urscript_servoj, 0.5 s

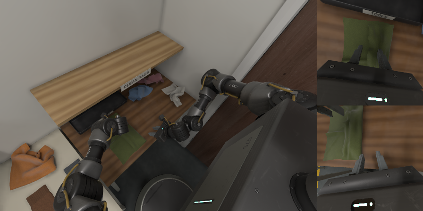R joints 53 33 -124 117 33 -72 76, 420 -145 69, 63 14 -77, 21 -98 -1, 34. L joints 50 4 -72 68 -50 -55 115, 586 -7 61, 43 -10 -90, -7 -99 8, 44. Torso joints 864. Camera 224 172 868, 30 -49 -82, -73 -67 13
servoj([0.9192, 0.5817, -2.1632, 2.0406, 0.5755, -1.2495, 1.3277]) # right
rq_move(177) # right
servoj([0.8641, 0.0746, -1.2503, 1.1854, -0.8696, -0.9649, 2.0033]) # left
rq_move(154) # left
set_torso([0.864])

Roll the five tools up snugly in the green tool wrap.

servoj([0.9184, 0.5817, -2.1631, 2.0391, 0.5751, -1.2484, 1.3283]) # right
servoj([0.9343, 0.2009, -1.4090, 1.2222, -0.6672, -0.8460, 1.8228]) # left
rq_move(170) # left
